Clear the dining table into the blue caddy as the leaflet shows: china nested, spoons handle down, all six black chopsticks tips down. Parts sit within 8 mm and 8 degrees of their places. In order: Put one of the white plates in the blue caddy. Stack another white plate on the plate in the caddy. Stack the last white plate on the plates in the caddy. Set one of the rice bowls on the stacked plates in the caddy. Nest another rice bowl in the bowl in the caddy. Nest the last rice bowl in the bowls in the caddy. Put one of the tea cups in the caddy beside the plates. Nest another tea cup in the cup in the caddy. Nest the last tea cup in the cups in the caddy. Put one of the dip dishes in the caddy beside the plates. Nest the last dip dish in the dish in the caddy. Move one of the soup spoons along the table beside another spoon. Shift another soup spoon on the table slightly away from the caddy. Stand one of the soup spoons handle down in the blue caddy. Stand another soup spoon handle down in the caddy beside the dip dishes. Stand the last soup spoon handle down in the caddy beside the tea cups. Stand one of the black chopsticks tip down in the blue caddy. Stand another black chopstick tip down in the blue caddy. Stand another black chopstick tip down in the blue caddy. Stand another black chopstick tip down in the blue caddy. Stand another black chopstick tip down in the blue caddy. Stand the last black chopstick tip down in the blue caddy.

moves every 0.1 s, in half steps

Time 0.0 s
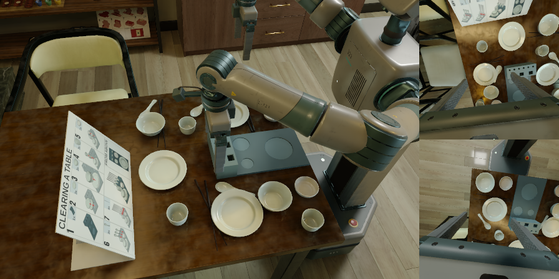C550 R534679514500600500517500401128e553626595 L506675391500600500483500599128e584621357

R502498500 L502498500
R502496500 L502494500
R502486500e496490497 L502486500e495492503
R502474500e496478497 L502474500e495478503
R502458500e496462497 L504458501e495462503
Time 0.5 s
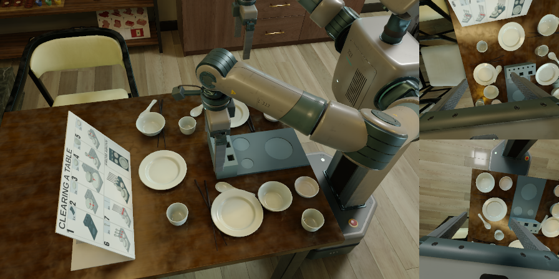C550 R533678514500600500517500401128e553625595 L506673391500600500483500599128e584620357

R504446501e496452497 L504446501e495452503
R504434501e499442496 L504434501e495444505
R502428500e499440496 L502428500e495442507
R502432498e499442496 L502432500e495442507
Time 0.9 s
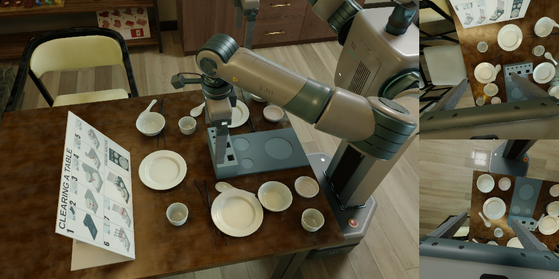C550 R534668514500600500517500401128e553616595 L506664391500600500483500599128e584611357

R502440498e496446497 L502440500e495446505
R502444500e496446497 L502442500e495446503
R502442500e496444497 L502442500e495446503
R502440500e496444497 L504440501e495444503
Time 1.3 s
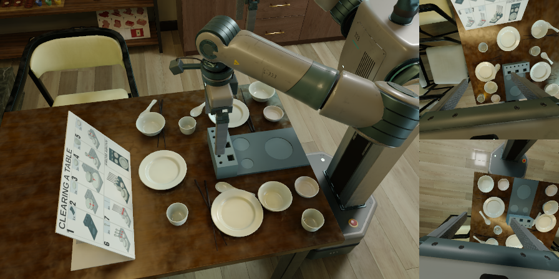C550 R534659514500600500517500401128e553607595 L506655391500600500483500599128e584602357

R504440501e496444497 L504440499e495444503
R504440501e496444497 L504440499e495444503
R504442501e496444497 L502440500e495444503
R502440500e496442497 L502438500e493444505
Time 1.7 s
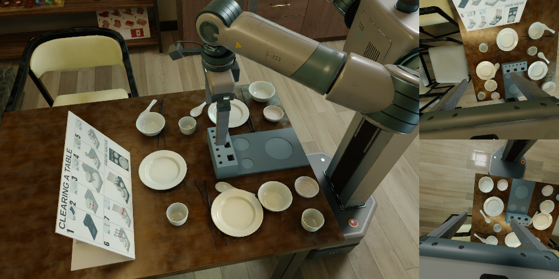C550 R534651514500600500517500401128e553598595 L506647391500600500483500599128e584593357

R502440500e496442497 L502438500e493444505
R502438500e496442497 L502438500e495444505
R502440500e496444497 L504440501e495444505
R502440500e496444497 L504442501e495446505
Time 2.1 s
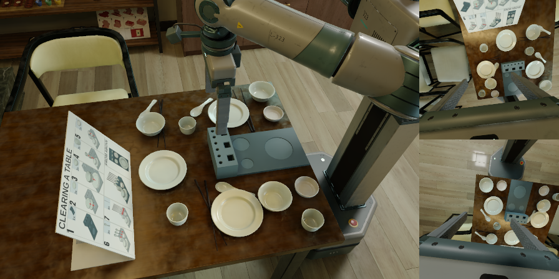C550 R534640514500600500517500401128e553588595 L506636391500600500483500599128e584583357

R502446500e496448497 L504446501e495448503
R502456500e496452499 L502456500e494452501
R504470499e494466499 L502470500e494466501
hold
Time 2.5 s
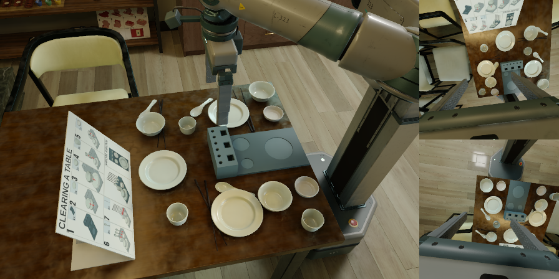C550 R534633514500600500517500401128e553580595 L506629391500600500483500599128e584575357

hold
R502496500
hold
hold
hold
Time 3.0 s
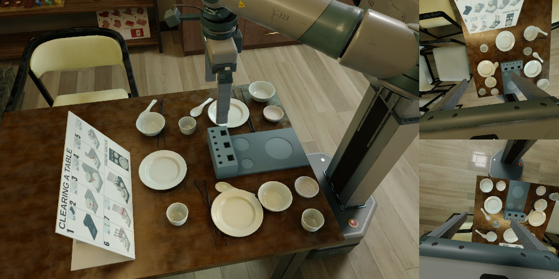C550 R534633514500600500517500401128e553579595 L506628391500600500483500599128e584574357

B506503507
B517508519
B526511528
B528512529
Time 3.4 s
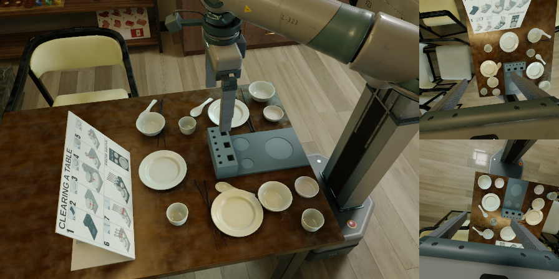C550 R527632505500600499521499402128e541579586 L506627381500600499478500598128e584574349

B522509523
hold
hold
hold
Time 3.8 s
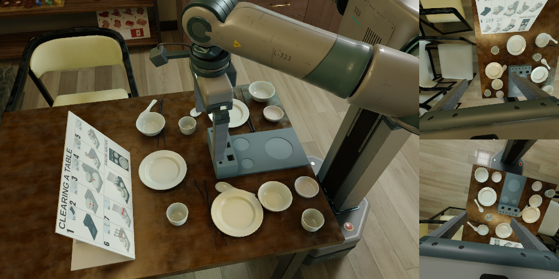C550 R519633492501600501525501403128e533579578 L502630367501600501474499597128e585574342

hold
hold
hold
hold
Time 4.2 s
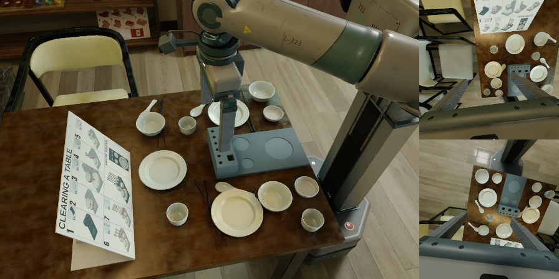C550 R521633495500600500525500403128e533579578 L505628371500600500475500597128e585574343

R504496499
hold
hold
hold
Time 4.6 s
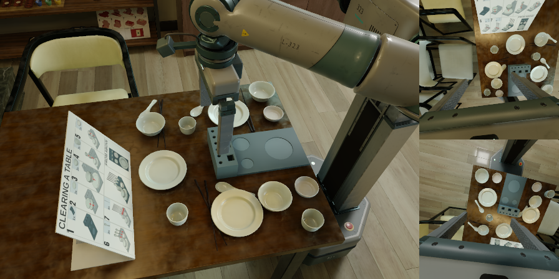C550 R521632495500600500525500403128e533579578 L505628370500600500475500597128e585574343

hold
hold
R500502500500502500493 L502502499500500500491
R504514507502510494500 L509518498504500501500
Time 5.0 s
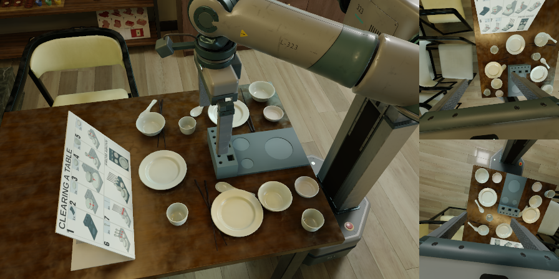C550 R520633495501600500525500403121e533579578 L504628370500600500475500597123e585574343

R504530514505522489490 L516540494510500503478
R503546520507532483500 L524576488518502503500
R500556523508540479491 L530606484526502505480e537574430
R500562523509544478500 L533628478531504507500e548588420
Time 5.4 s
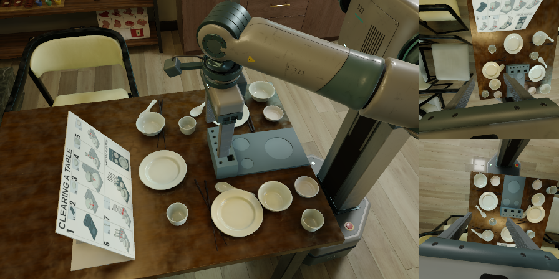C550 R521637497507600502514501401102e531583578 L507636369499600506475494597086e589581336

R501564525509544476491 L538636478533504508481e555596420
R503564526509544476500 L539638480533504508500e553604426
R503564526511544476491 L541638481533502508480e555604433
R501564525511546478500 L539638480533502508500e552604442
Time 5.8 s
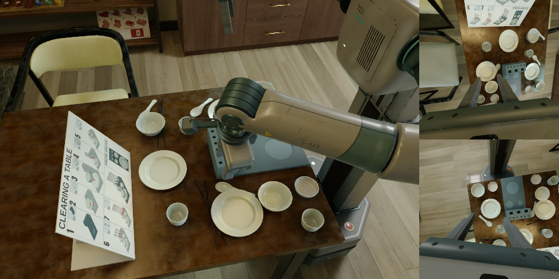C550 R520649501522597504487507401084e530588580 L513660365495597525478474594042e598596323

R501566525511546478490 L539638480534502506481e556600450
R499564525509546478500 L540638478533502508500e550600458
R499564525509544476491 L540638478533502508492e550598465
R499564525509544476500 L540638478533502508500e546596472
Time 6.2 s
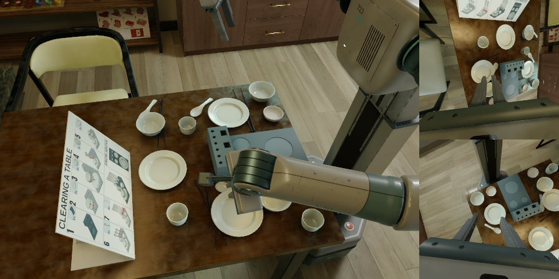C550 R520658504534594502466515407065e529595583 L518680362492591540480459589015e607612316

R500564523509544478491 L538638478533502508500e535594479
R500564523509546478500 L538638478533502508500e529594488
R500564523509546478491 L538638476533502508500e521596494
R500562523509546476500 L540636476533502508500e519596499
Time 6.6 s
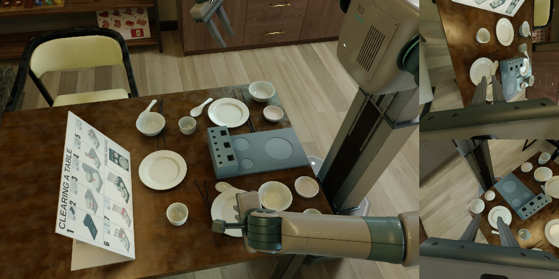C550 R520670508547588496445526421047e529601585 L524705358490580559484440579015e613627313

R498564522509544476490 L540636476533502508500e508600507
R498562522509544476500 L540636478531502507500e500602515
R496564522511544478491 L535634481529502508500
R496564520511544478500 L527626493523502507500
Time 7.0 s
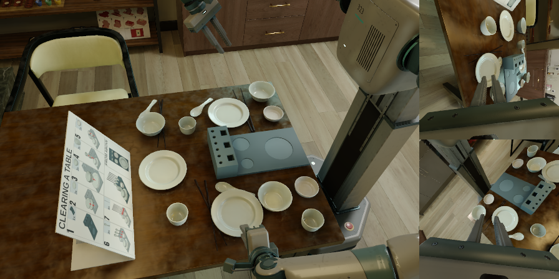C550 R519680511557581488432539438028e529608588 L530727354488568572488427567015e614642314

R496564520511546478491 L519612506517502505500e484604535
R496562522509546478500 L512586516e487584530
R496562522509546478496 L507562519e489560524
R496562522509544478500 L502534513e491532516
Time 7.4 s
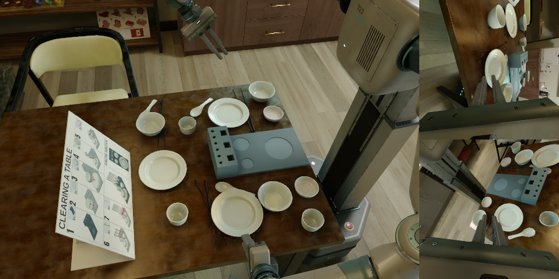C550 R518690514563574477425551458015e530615591 L532742356488562578490421561015e612656318

R494562519509544478500 L502516509e491516510
R494562519509544478500 L501504502500498500500e494508505
R492564519509546476500 Le495502503
R492564519509546476500
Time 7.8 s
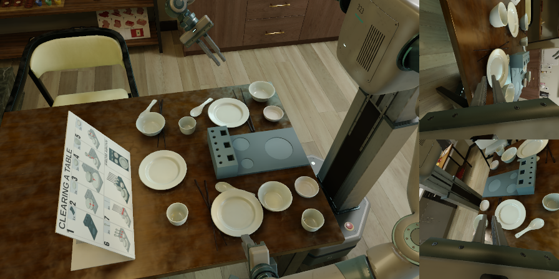C550 R517701517565568465425562480015e532622594 L532745357487562578489421561015e612658319

R492562519509546476500
R492564519511546478500e508536509
R492564521511546478500
R490564520511546478500
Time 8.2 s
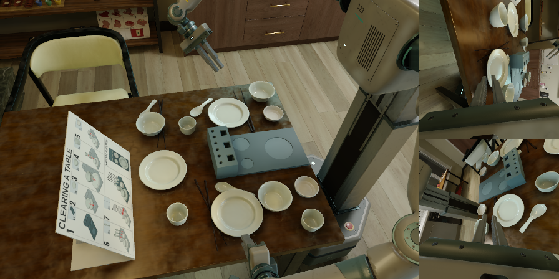C550 R515711520563561453431573502015e533628596 L532745357487562578489421561015e612657319

R490564520509544478500
R489564518509544478500
R488564519509546478500
R488564519511546478500
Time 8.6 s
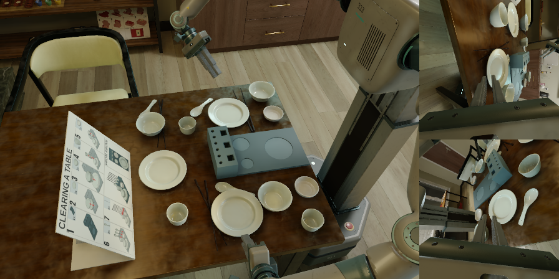C550 R513721523558556441444580521015e535635598 L532745357487562578489421561015e612657319

R490564520511546476500
R488566519511544476500
R489568518509544478500e508538500
R494574507508538481500
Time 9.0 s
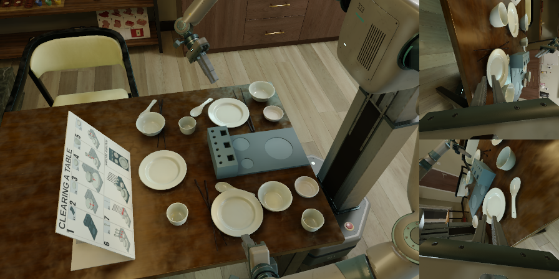C550 R511730526550553432460584536015e538641599 L532745357487562578489421561015e612657319

R501580496506532485500
R508570488505520491500 L502498501
R510554486
R507530490
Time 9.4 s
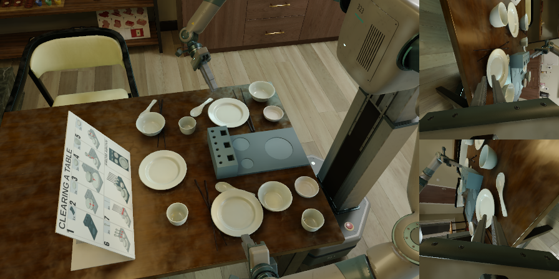C550 R511743525543551426474586544015e538647597 L532745357487562578489421561015e612658319

hold
R503504497
hold
hold
